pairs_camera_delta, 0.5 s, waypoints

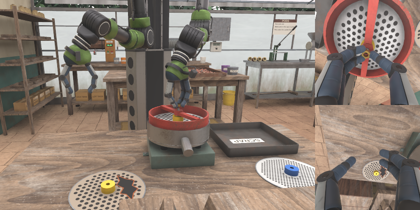R -276 -57 828, 0 97 25, 94 -9 34, 50, tips 0 -34 146, 12 33 147, -12 33 147. L 74 -6 840, 5 96 29, -81 21 -55, 7, tips 0 12 145, 12 -13 146, -12 -11 146. Base. Camera 1189, 0 -97 -26

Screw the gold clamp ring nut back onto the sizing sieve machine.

R: position x=+0 y=+0 z=+0 rotation rx=+0.0 ry=-0.1 rz=-0.1 grip=+1 thumb thumb_x=+0 thumb_y=+0 thumb_z=+0 index index_x=+0 index_y=+0 index_z=+0 middle middle_x=+0 middle_y=+0 middle_z=+0 | L: position x=-1 y=+10 z=+2 rotation rx=-0.4 ry=-0.1 rz=+0.4 grip=-7 thumb thumb_x=+0 thumb_y=-7 thumb_z=-2 index index_x=+0 index_y=+6 index_z=-2 middle middle_x=+0 middle_y=+4 middle_z=-1 | base forward=+0 left=+0 turn_left=+0.0
